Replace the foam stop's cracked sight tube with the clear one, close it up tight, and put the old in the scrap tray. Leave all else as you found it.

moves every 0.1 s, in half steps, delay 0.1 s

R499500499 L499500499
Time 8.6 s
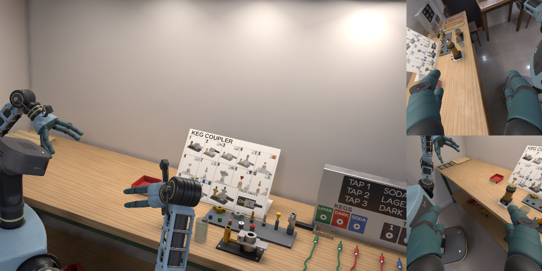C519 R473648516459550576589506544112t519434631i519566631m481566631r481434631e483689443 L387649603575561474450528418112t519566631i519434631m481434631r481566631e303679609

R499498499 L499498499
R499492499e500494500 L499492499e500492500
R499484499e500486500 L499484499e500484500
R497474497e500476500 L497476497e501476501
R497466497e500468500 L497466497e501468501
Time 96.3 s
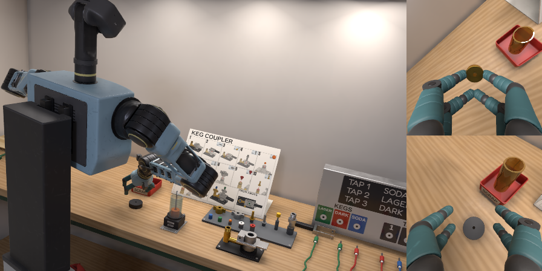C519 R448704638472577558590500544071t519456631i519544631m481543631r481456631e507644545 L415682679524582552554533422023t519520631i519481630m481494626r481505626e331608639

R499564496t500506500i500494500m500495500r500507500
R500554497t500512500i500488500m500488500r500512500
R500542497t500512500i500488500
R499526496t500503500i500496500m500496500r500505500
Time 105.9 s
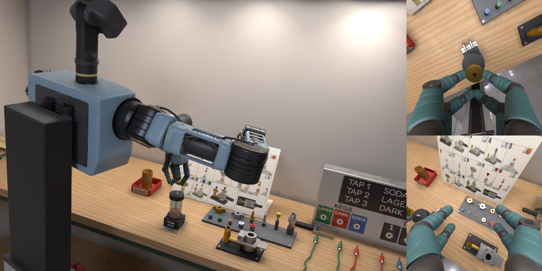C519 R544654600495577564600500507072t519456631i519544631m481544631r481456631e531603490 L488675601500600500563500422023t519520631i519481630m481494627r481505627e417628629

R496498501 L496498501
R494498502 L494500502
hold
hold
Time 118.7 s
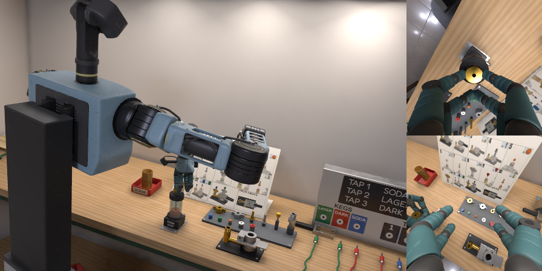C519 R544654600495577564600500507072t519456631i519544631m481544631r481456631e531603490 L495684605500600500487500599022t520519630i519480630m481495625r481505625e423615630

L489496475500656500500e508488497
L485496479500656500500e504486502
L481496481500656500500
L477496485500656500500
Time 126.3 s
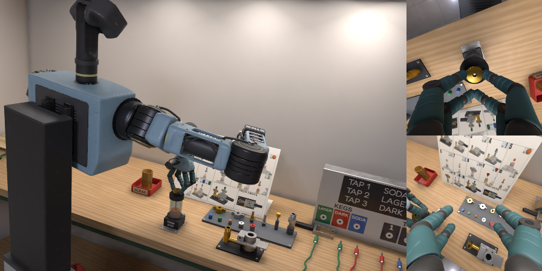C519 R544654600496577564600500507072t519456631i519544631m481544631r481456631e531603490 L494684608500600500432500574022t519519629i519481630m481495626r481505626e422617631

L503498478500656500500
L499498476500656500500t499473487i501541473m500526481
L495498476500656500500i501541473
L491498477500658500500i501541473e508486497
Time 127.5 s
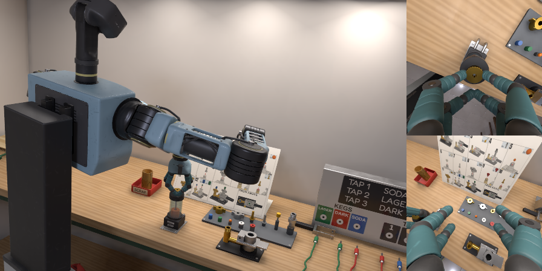C519 R544654600495577564600500507072t519456631i519544631m481544631r481456631e531603490 L491684600500600500600500500022t518520630i519481630m481495626r481505626e423612632

Lt500503500i500497500m500497500r500503500
L497500500500506500500t500505500i500495500m500495500r500504500
Lt500509501i500492500m500484503r500515503
Li500492500m500483504r500517504
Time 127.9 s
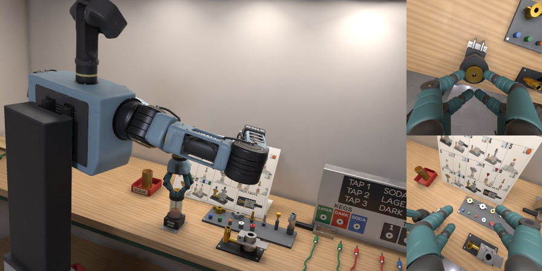C519 R544654600495577564600500507072t519456631i519544631m481544631r481456631e531604490 L490684600500600500599500489031t518524630i519477630m481491627r481509626e423611632

Lt500503501i500496501m500484504r500516504
Lm500490502r500511502
Lm500494501
L497498500500496500500r500504501
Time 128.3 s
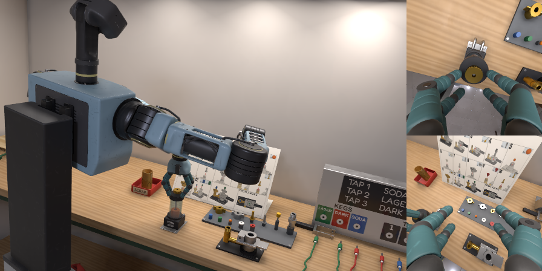C519 R544654600495577564600500507072t519456631i519544631m481544631r481456631e531604490 L490684600500600500599500489041t518528631i519471631m481474631r481525630e423611632

L499498498500482500500
L502498499500462500500
L507498500500434500500
L511498502500406500500m500499500
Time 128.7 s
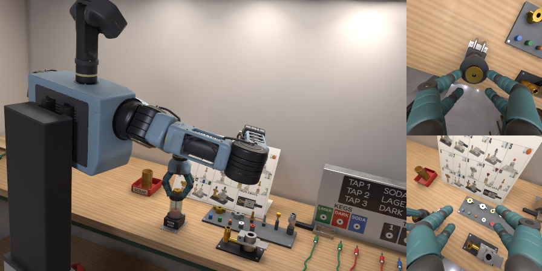C519 R544654600495577564600500507072t519456631i519544631m481544631r481456631e531604490 L491684600500600500600500500040t518528631i519471631m481472631r481528631e423611632

L515498507500380500500
L515500511502362499500e509508486
L515498514502352499500e511504487
L512500516502346499500
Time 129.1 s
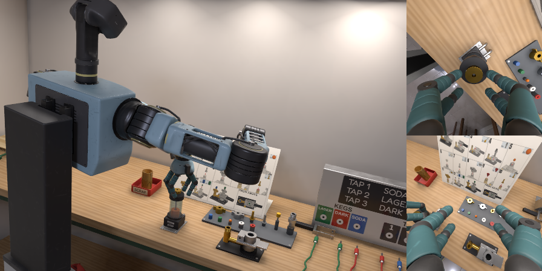C519 R544654600495577564600500507072t519456631i519544631m481544631r481456631e531603490 L493684601500600500582500557040t518528631i519471631m481472631r481528631e424613630

L509500518500344500500
L504500522500344500500
L501498524500344500500
L495498524502344499500e494506505
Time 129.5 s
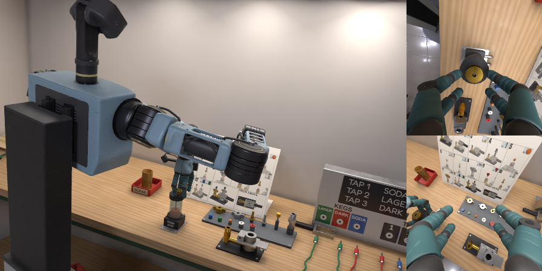C519 R544654600495577564600500507072t519456631i519544631m481544631r481456631e531604490 L495684604500600500515500599040t518528631i519471631m481472631r481528631e425614630

L489498523502342499500
L485498521502342499500
L480498517499342498500
L478500514499344498500
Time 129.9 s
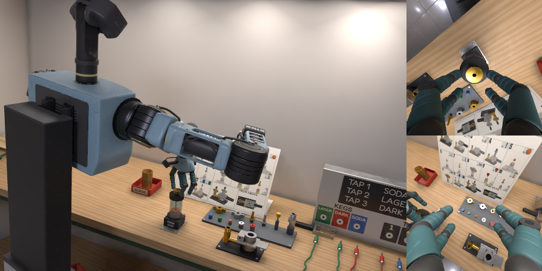C519 R544654600495577564600500507072t519456631i519544631m481544631r481456631e531603490 L494684607500600500438500578040t518528631i519471631m481472631r481528631e423615631

L475500511500344500500e479516513
L473500507500344500500e481516511
L474498502500344500500e483516510
L472498496500344500500e482520509
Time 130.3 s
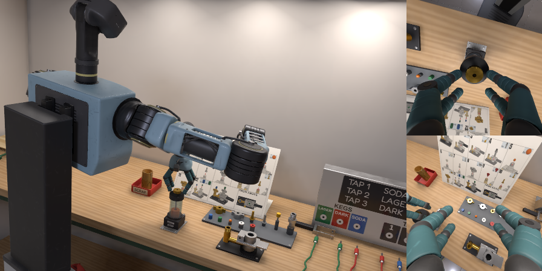C519 R544654600495577564600500507072t519456631i519544631m481544631r481456631e531603490 L491684609500600500400500497040t518528631i519471631m481472631r481528631e418619634

L473498490500344500500e484522505
L476498488500342500500e486524501
L480500483500342500500e489526495
L485500479500342500500
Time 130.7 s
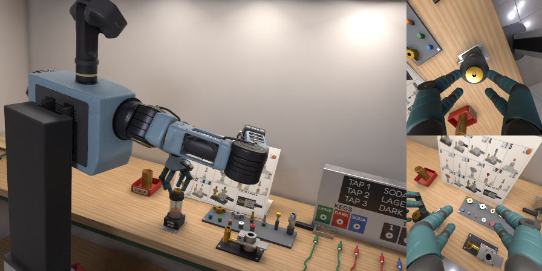C519 R544654600495577564600500507072t519456631i519544631m481544631r481456631e531603490 L488684608500600500426500432040t518528631i519471631m481472631r481528631e416621635

L488500477500344500500
L492498476502344499500
L497500475500346500500
L501498477500350500500t500494500i500507500m500505500r500494500e507528475
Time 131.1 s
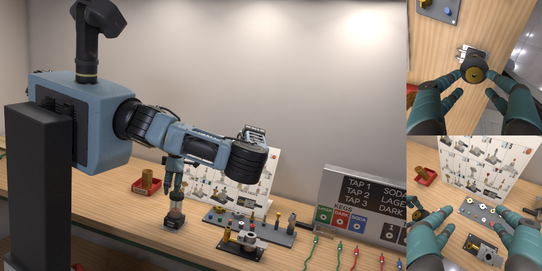C519 R544654600495577564600500507072t519456631i519544631m481544631r481456631e531603490 L486684605500600500499500400040t518528631i519471631m481472631r481528631e415626633

L503498480500370500500t500496500i500507499r500494499e508522477
L504498485502394499500t500484495i500526491m500525492r500474491e507516480
L503500490502430499500t500495500i500506500m500504500r500495500e507510485
Lt500502501i500499501m500503501r500497501
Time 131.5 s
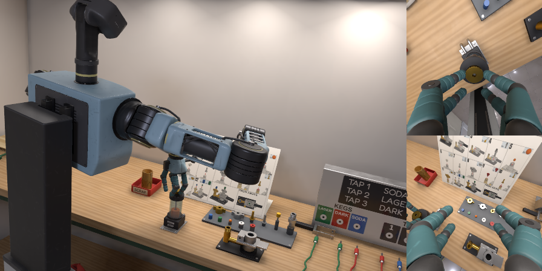C519 R544654600495577564600500507072t519456631i519544631m481544631r481456631e531603490 L487684602500600500565500424025t518521630i519480630m481486628r481513628e415630629

L498498497500484500500t500495499i500511497m500504500r500497500
Lt500479491i500534482m500529485r500472485
Lt500466480i500549463m500544465r500456465
Lt500465479i500549460m500539466r500461466
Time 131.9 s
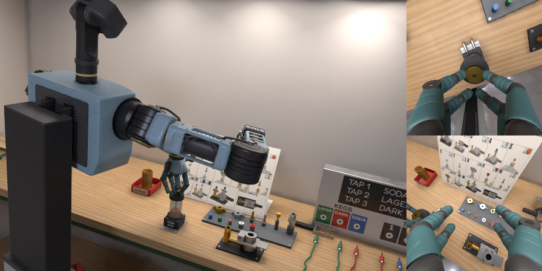C519 R544654600495577564600500507072t519456631i519544631m481544631r481456631e531603490 L487684601500600500570500429023t518520630i519481630m481494626r481505626e416631629

L497498500t500466481i500548463m500533473r500468473
Lt500468483i500547465m500531475r500469475
L497498500500504500500t500469484i500546467m500530477r500470477
L496498501500518500500t500470484i500545468m500529477r500471477
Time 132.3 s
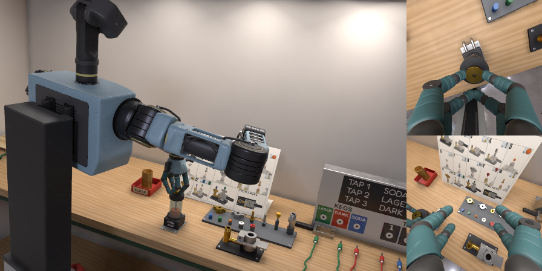C519 R544654600495577564600500507072t519456631i519544631m481544631r481456631e531603490 L487684601500600500570500429022t518519629i519481630m481495626r481504625e416631629

L494498505500538500500t500471485i500545469m500529478r500472478
L492498509499568498500i500544470m500528479r500472479
L489498513499594498500t500472486i500544471r500473480
L490498517499620498500m500528480
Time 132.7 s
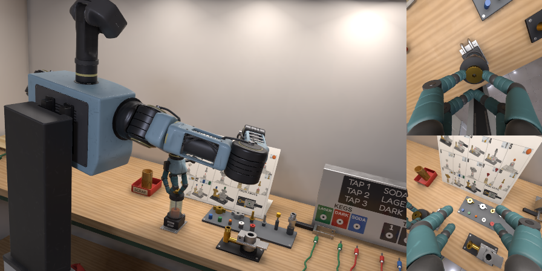C519 R544654600495577564600500507072t519456631i519544631m481544631r481456631e531603490 L487684602499600500553500415022t518519629i519481630m481495626r481504626e416630629

L493498520500638500500i500543471m500527480e499468523
L497498522500650500500e503466520
L502498523500654500500e506464518
L507498522500656500500t500473487i500543472m500527481r500474481e509466513
